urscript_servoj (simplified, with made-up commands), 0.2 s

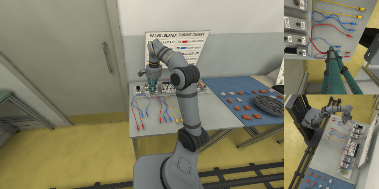R joints 36 -57 26 62 -39 119 16, 528 43 166, -8 -1 -100, -58 -81 5, 14. Torso joints 597. Base. Head -5 44. Camera 22 162 635, 72 -6 -69, -9 -100 0
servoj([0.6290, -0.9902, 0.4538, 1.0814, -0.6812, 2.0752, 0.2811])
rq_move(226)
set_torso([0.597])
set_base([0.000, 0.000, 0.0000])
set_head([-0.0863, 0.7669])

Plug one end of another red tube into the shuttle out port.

servoj([0.6869, -1.0903, 0.4200, 1.1083, -0.6408, 1.8775, 0.3997])
rq_move(254)
